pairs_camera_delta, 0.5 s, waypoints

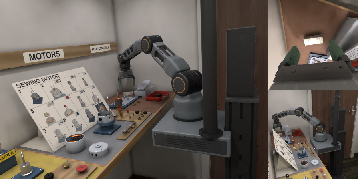R -51 -36 1467, 10 97 23, 99 -10 -3, 88. Base. Camera 1230, -10 -97 -23

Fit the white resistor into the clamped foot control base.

position x=+0 y=+5 z=+2 rotation rx=+0.0 ry=+0.0 rz=+0.1 | base forward=+0 left=+0 turn_left=+0.0
